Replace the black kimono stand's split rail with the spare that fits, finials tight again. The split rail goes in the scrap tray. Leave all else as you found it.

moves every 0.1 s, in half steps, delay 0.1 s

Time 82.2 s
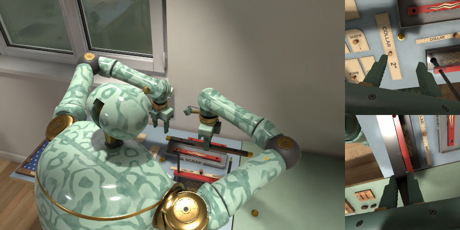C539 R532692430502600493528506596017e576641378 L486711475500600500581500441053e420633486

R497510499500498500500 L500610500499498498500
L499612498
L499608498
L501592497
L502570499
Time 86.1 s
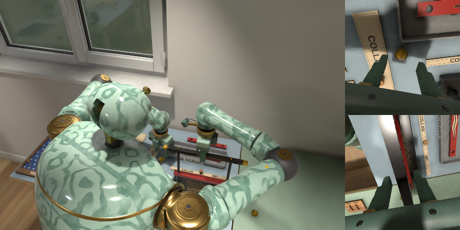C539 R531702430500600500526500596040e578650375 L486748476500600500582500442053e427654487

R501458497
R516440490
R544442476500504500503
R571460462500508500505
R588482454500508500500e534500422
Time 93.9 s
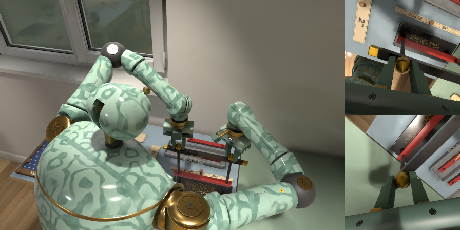C539 R557697423500600500454500589026e585655358 L507698438500600500594500466026e450613470

R499504498500608500500 L501502497498608501500
R499504498499608498500 L501502497498608501500
R499504498499608498500 L501502497498608501500
R499504498499608498500 L501502497498608501500
R499504498500608500500 L501502497498608501500
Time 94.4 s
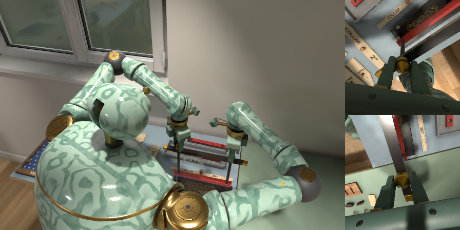C539 R557697423500600500555500583026e586646357 L507698438500600500515500401026e449624476

R499504498500608500500e499478498 L501502497500610500500
R499504498499608498500 L501502497500610500500
R499504498499608498500 L501502497498608501500
R499504498501608497500 L501502497498608501500
R499502498501608497500 L501502497500608500500
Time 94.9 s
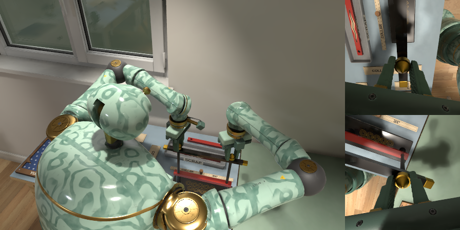C539 R557697423500600500600500501026e585639357 L507698438500600500426500432026e449636479

R499502498499610498500 L501502497500608500500
R499502498500610500500 L501502497498608501500
R499502498502608499500 L501502497498608501500
R499502498501606497500 L501500497500608500500
R499502498499606498500 L503500497500608500500e506552500
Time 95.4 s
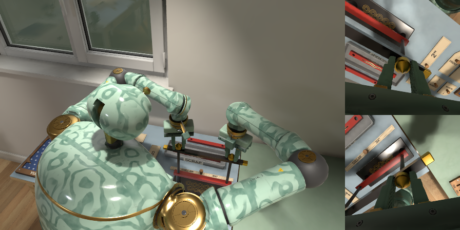C539 R557697423500600500556500417026e583630357 L507698438500600500403500523026e449646481

R499502498500608500500 L503500497500610500500
R499502498499608498500 L503500497500610500500
R499502498499600498512 L504502499500602500512
R499502498500564500500 L504502499500564500500
R500500500500524500500 L502500499500524500500
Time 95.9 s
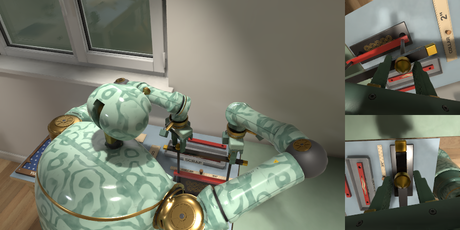C539 R557697423500600500483500401038e580623358 L507698438500600500446500584038e451657480

hold
R497498499500492500500 L497498499500494500500
R499498498500456500500 L497500499500456500500
R499500498500416500500 L500500500500416500500e495472504
R500500500500396500500 L500500500500398500500
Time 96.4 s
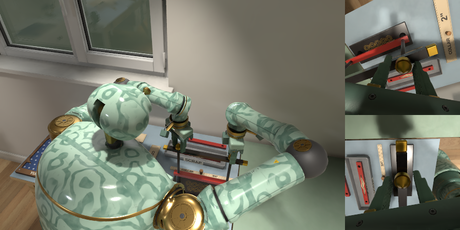C539 R557697423500600500522500402038e582625358 L507698438500600500418500557038e450653480

R500500500500394500500 L499500498500394500500
R500500500498394501500 L497498499500394500500
R497500499498394501500 L498498501500394500500e496462499
R497500499499394503500 L498498501500394500500
R499500498501394502500 L500500500500394500500
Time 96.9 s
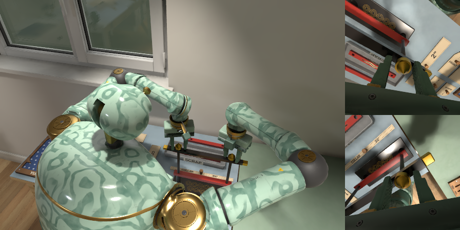C539 R557697423500600500589500455038e584634357 L507698438500600500404500474038e449642480

R499500498500392500500 L499500498500394500500
R500500500500392500500 L499500498500394500500
R498500501498394501500 L497498499500394500500
R500500500498394501500 L498498501500394500500e497464492
R499500498500394500500 L500498500500394500500
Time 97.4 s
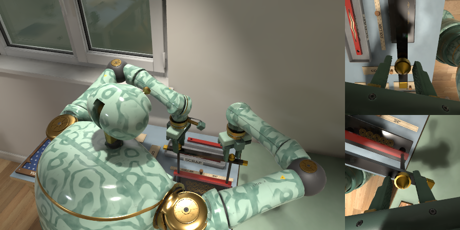C539 R557697423500600500587500549038e585642357 L507698438500600500468500405038e449631478

R499500498501394502500 L499500498500394500500
R497498499501394502500 L499498498502392499500
R498498501500394500500e499536504 L497500499502394499500
R498500501500394500500 L498500501500394500500
R499502498498394501500 L498498501499394498500
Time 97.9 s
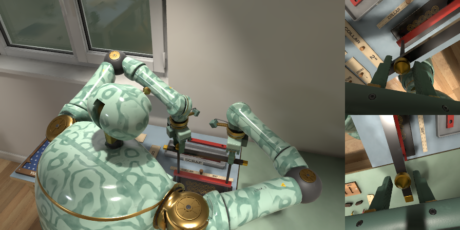C539 R557697423500600500499500600038e586651358 L507698438500600500568500427038e449619473

R499500498498394501500 L500498500500394500500
R498498501500394500500 L499498498500394500500
R498500501501394502500 L499500498500394500500
R499500498501400502500 L497500499502400499500
R499500498500436500500 L498498501502436499500
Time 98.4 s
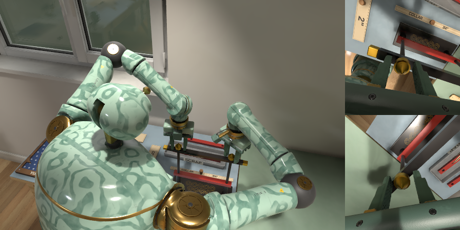C539 R557697423500600500423500564038e585658359 L507698438500600500600500504038e451608465

Re498512505 L500498500
hold
R500500500500500500462 L500500500500502500462
R500498500
hold
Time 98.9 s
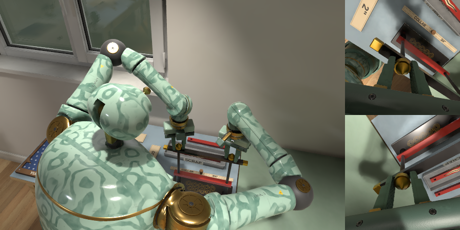C539 R557698423500600500417500555026e585660359 L507698438500600500599500515026e451606464

hold
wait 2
R497498499500544500500 L499498498500544500500
R497498499500588500500 L499498498498586501500
R497498499500606500500 L499498498498606501500
R499498498501608497500 L501498497498608501500
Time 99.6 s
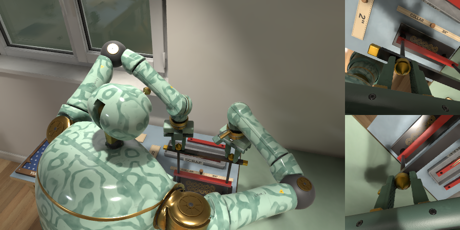C539 R557698423500600500454500589026e586655358 L507698438500600500594500466026e450612469

R499498498501608497500e502472495 L501498497498608501500
R499498498501606497500 L499498498500606500500
R499498498500606500500 L499498498500606500500
R499498498500606500500 L499498498498606501500
R499498498499606498500 L499498498498606501500
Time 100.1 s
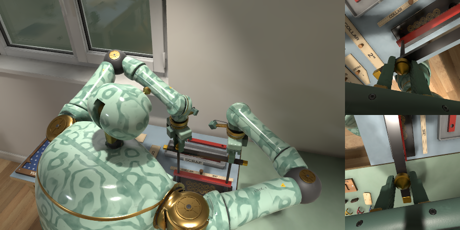C539 R557698423500600500539500592026e586647357 L507698438500600500533500406026e449624476

R500498500499606498500 L499498498498606501500
R502498499501606497500 L499498498498606501500
R501498497501608497500 L499498498500606500500
R501498497501608497500 L499498498500606500500
R499498498501606497500 L499498498498608501500e498548511
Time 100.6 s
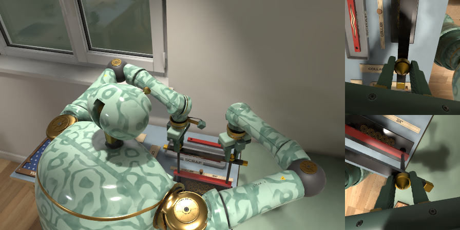C539 R557698423499600500600501509026e585639357 L507699438500600500433500426026e449635479

R500498500499606498500 L499498498498608501500
R500498500499606498500 L499498496498606501500
R499496498499606498500 L499496496500606500500
R499498498501606497500 L499496498500606500500e504544501
R499496498499606496500 L501496497500606500500
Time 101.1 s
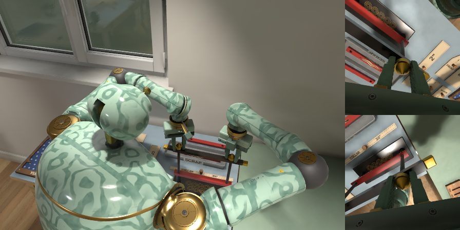C539 R557698423499600500563501423026e583630357 L507698438500600500401500515026e449647481

R497496499499606498500 L501498497500606500500
R497496499499606498500e489474506 L501498497500608500500
R497496499501600497512 L501498497500600500512
R498496501502564499500 L501498497500564500500
R498496501500524500500
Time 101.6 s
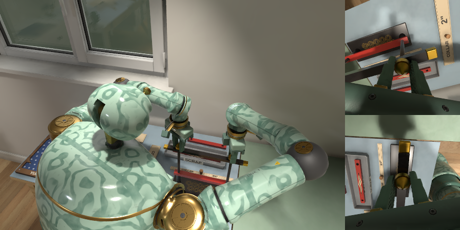C539 R557698423500600500486500401026e581624358 L507698438500600500444500583039e451657480

hold
hold
hold
R499500498500492500500 L499498498500492500500
R497500499500456500500 L499498498500456500500e496490501
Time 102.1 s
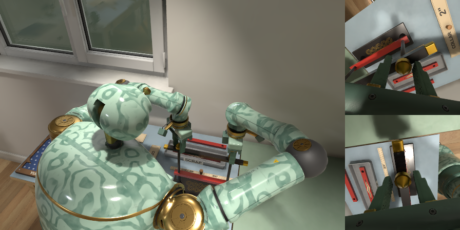C539 R557698423500600500484500401038e581624358 L507698438500600500445500584038e451656480

R497498499500418500500 L499498498500418500500
R499498498500398500500 L498500501500398500500
R499500498499394503500 L498500501500394500500
R500500500499392503500 L500498500500394500500
R500500500498394501500 L500498500502394499500e496460501
